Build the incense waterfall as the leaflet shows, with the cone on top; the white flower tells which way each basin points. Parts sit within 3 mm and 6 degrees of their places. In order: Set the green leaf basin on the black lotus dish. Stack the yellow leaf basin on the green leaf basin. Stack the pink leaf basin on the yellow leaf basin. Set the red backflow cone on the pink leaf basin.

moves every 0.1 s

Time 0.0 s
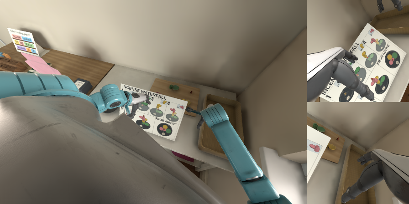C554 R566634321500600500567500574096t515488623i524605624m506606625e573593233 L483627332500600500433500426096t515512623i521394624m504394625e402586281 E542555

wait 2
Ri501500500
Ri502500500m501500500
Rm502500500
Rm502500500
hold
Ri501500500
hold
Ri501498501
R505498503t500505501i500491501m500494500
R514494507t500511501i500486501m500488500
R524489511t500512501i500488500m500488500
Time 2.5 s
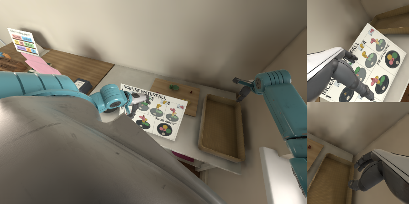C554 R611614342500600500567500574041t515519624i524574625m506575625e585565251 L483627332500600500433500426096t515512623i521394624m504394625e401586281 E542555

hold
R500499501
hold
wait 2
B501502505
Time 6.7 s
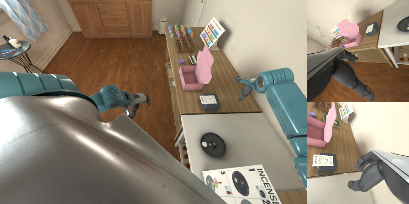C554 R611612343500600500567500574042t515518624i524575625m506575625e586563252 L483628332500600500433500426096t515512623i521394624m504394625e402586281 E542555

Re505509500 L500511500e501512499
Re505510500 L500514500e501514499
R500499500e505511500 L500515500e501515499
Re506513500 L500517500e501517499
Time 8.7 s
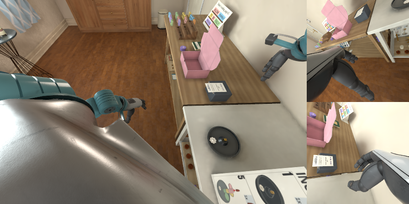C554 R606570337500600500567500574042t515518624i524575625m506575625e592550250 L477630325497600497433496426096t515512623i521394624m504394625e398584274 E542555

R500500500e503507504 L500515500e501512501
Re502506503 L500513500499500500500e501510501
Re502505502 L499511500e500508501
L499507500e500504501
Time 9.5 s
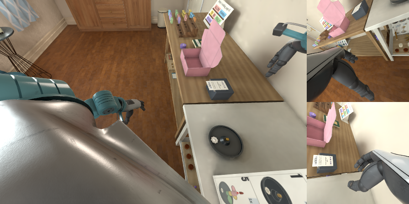C554 R605565335500600500567500574042t515518624i524575625m506575625e592547251 L476630324496600496433494426096t515512623i521394624m504394625e397583273 E542555

hold
hold
Re507491496
Re512483493
Re514478491
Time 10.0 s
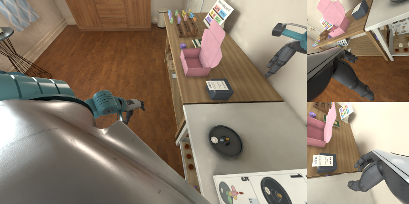C554 R605565335500600500567500574042t515518624i524575625m506575625e594544249 L476630324496600496433494426096t515512623i521394624m504394625e397583273 E542555

R500500500e512477492
Re510476492
Re507475494
Re505476495
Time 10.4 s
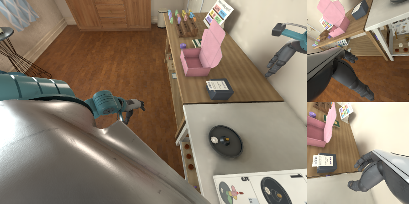C554 R605565335500600500567500574042t515518624i524575625m506575625e598534246 L476630324496600496433494426096t515512623i521394624m504394625e397583273 E542555

Re504474494
Re502475496
Re500473495
Re498475496
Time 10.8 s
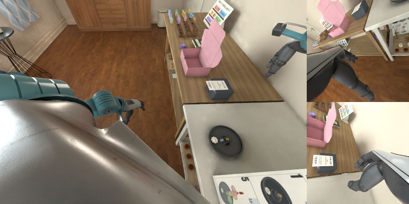C554 R605565335500600500567500574042t515518624i524575625m506575625e599523244 L476630324496600496433494426096t515512623i521394624m504394625e397583273 E542555

hold
R500500500
hold
hold
hold
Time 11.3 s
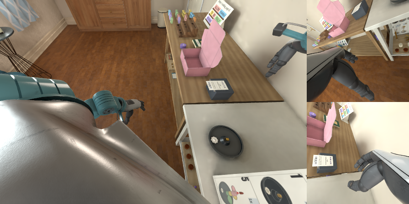C554 R605565335500600500567500574042t515518624i524575625m506575625e599519244 L476630324496600496433494426096t515512623i521394624m504394625e397583273 E542555

E497500
E482497
E457493
E426489
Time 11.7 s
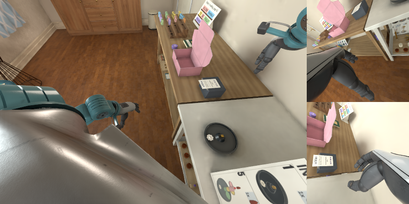C553 R594565345500600500559500581042t515518624i524575625m506575625e597520254 L466631321496600496442494419096t515512623i521394624m504394625e394584262 E536554

E397484
E372481
E353478
E343476
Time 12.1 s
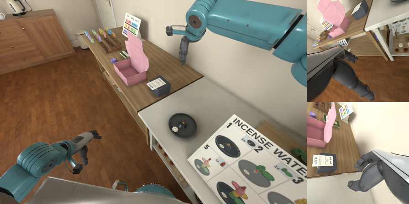C548 R520567377500600500507500600042t515518624i524575625m506575625e571521301 L425632289499600494493494400096t515512623i521394624m504394625e395585201 E504549

E342476
E350477
E366480
E390483
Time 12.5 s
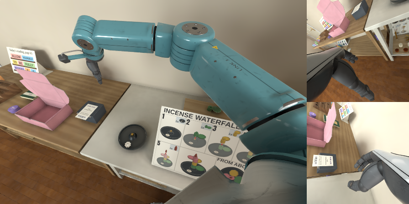C543 R429568359500600500446500584042t515518624i524575625m506575625e516523329 L406634232503600495554494416096t515512623i521394624m504394625e434587143 E467544

E420488
E453493
hold
hold
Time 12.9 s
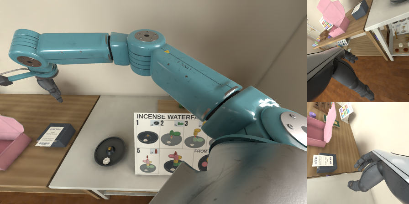C541 R404569341500600500429500571042t515518624i524575625m506575625e494524330 L408634211504600496571494430096t515512623i521394624m504394625e455587130 E455542

hold
hold
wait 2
R511504503500504500500e509496506
R523508506500509500500
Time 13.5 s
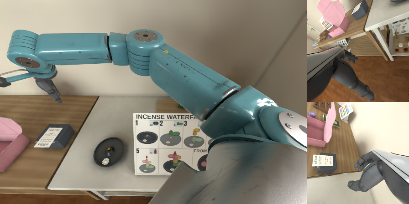C541 R404570341500600500430500572042t515518624i524575625m506575625e495523330 L408635211504600496571494430096t515512623i521394624m504394625e455587130 E455542

R538513510500512500500
R547518513500513499500
R553521516500513499500
R555522517500512499500e542504521
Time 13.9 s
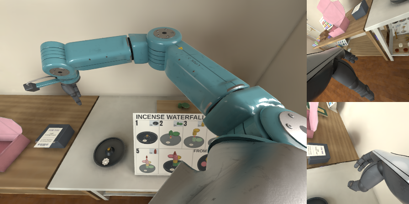C541 R422576346500600501444500583042t515518624i524575625m506575625e509524339 L408635211504600496571494430096t515512623i521394624m504394625e455587130 E455542

R556522519500512499500e543503518
R556522520500512499500
R555522520500511499500
R555522521500511499500
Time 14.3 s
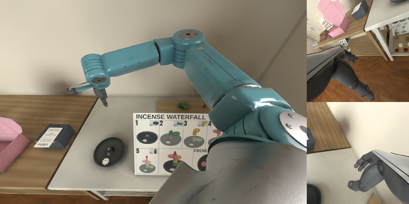C541 R446585354500600501459499591042t515518624i524575625m506575625e527527346 L408634211504600496571494430096t515512623i521394624m504394625e455587130 E455542

R555522522500510499500e546510507
R555522523500509499500e545508503
R554521524500509499500
R554520524500509499500
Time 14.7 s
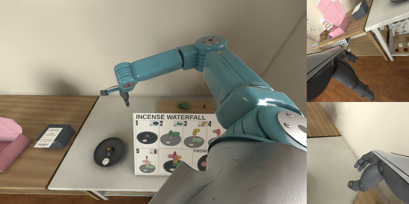C541 R468595363501600501472499596042t515518624i524575625m506575625e547531348 L408635211504600496571494430096t515512623i521394624m504394625e455588130 E455542

R554522525500508499500
R553520526500508499500
R553520526500507500500
R554520527500507500500
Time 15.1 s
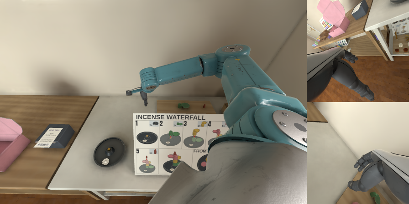C541 R491603374502600501483500598042t515518624i524575625m506575625e566537345 L408635211504600496571494430096t515512623i521394624m504394625e455588130 E455542

R553519528500507500500
R553519528500506499500
R552519529500505500500
R552519529500504500500
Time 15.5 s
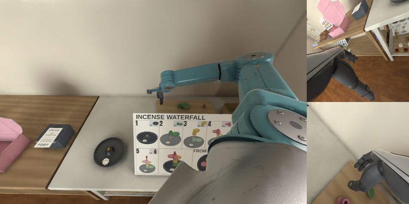C541 R513611386502600500491500600042t515518624i524575625m506575625e580540338 L408635211504600496571494430096t515512623i521394624m504394625e455588130 E455542

R552520529
R551521529
R549521529
R545521527
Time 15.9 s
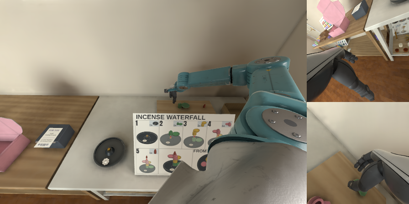C541 R534620398502600500493500600042t515518624i524575625m506575625e588541333 L408635211504600496571494430096t515512623i521394624m504394625e455588130 E455542

R538521523
R530521518
R519520512
R510517507
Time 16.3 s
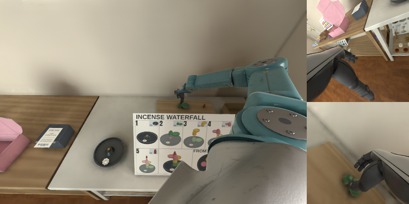C541 R547629405502600500493500600042t515518624i524575625m506575625e587542333 L408635211504600496571494430096t515512623i521394624m504394625e455588130 E455542

R504510503
hold
hold
hold
hold
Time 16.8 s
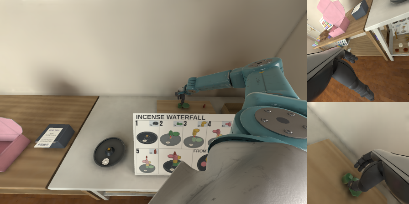C541 R548631406502600500493500600042t515518624i524575625m506575625e586543334 L408635211504600496571494430096t515512623i521394624m504394625e455588130 E455542

hold
R499500500
hold
hold
hold
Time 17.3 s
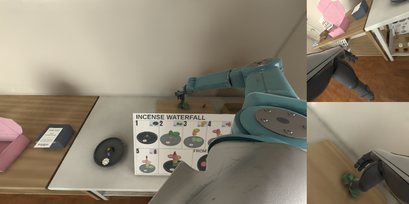C541 R547631406502600500493500600042t515518624i524575625m506575625e586543334 L408635211504600496571494430096t515512623i521394624m504394625e455588130 E455542

R500509500
R500517500
R501522500t500504500i500498500m500498500
R501522500500500501500t500502500
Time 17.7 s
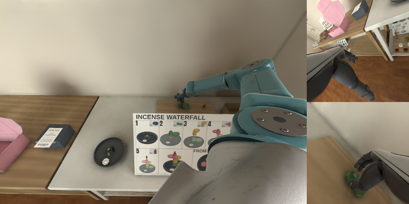C541 R548638406502600500493500600040t515520624i524574625m506574625e583545336 L408635211504600496571494430096t515512623i521394624m504394625e455588130 E455542

R500519500t500502500i500499500
R500515500t500509499i500495499m500495499
R500508500t500501500i500499500m500499500
Rt500508499i500496500m500496499
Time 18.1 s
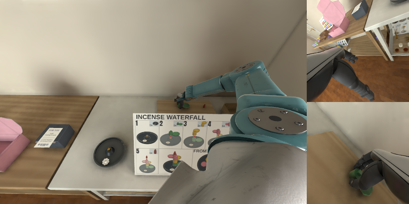C541 R548643406501600500493500600032t515524624i524571625m506571625e580547337 L408635211504600496571494430096t515512623i521394624m504394625e455588130 E455542

Rt500498501i500500501m500500501
Rt500502500i500499500m500498500
Rt501509498i499495499m500495499
Rt501518495i499491498m500491497
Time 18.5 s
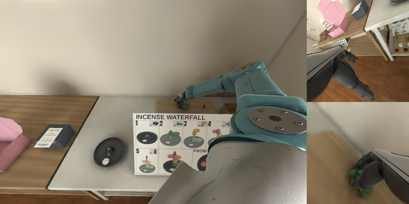C541 R548643406501600500493500600025t516528624i523568625m506568625e580547337 L408635211504600496571494430096t515512623i521394624m504394625e455588130 E455542

Rt501519495i499490498m500491497
R500499501m500490497
R500494501t501517495i499493498
R500487501i499493498
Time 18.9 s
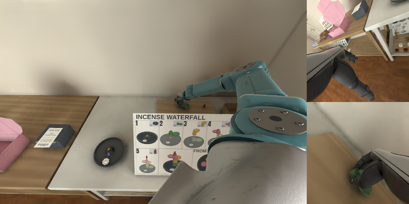C541 R548642406501600500493500600022t516529624i523566625m506567625e581547337 L408635211504600496571494430096t515512623i521394624m504394625e455588130 E455542

R500479500
R500475500
R500476500
R500482500
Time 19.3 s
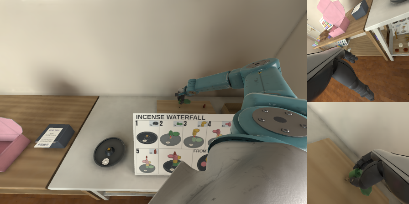C541 R548632406501600500493500600022t516529624i523566625m506567625e585544334 L408635211504600496571494430096t515512623i521394624m504394625e455588130 E455542

R499490500
hold
hold
hold
R492493501499500500500t502519494i499492498m500489496
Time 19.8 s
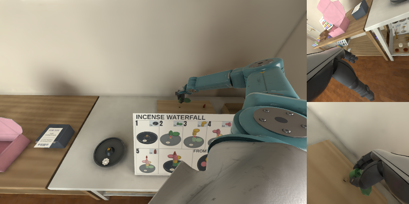C541 R548631406501600500493500600022t516529624i523566625m506567625e586543334 L408635211504600496571494430096t515512623i521394624m504394625e455588130 E455542

R482487503497500500500t502521494i499491498m500488496
R467487506496500500500
R456491508494500501500t501521493
R447495507493500501500e462500521
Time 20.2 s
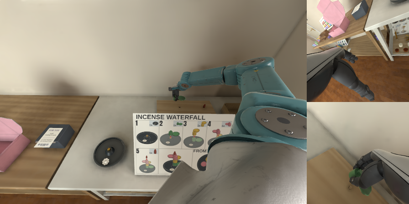C541 R535626408500600494493506600022t516530624i524566625m507567625e580543338 L408635211504600496571494430096t515512623i521394624m504394625e455588130 E455542

R444497506493500501500e457501521
R443498505494500500500
R443501503494500500500
R442501500494500501500
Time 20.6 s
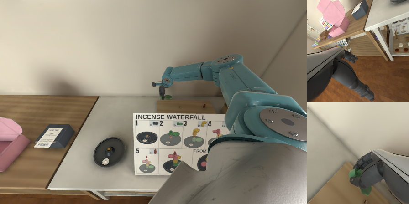C541 R512626410500599484493516599022t516530624i524566625m507567625e561544345 L408635211504600496571494430096t515512623i521394624m504394625e455588130 E455542

R443501498495500501500
R444501495495500501500 L500500500
R444502493496500500500
R444502490497500500500
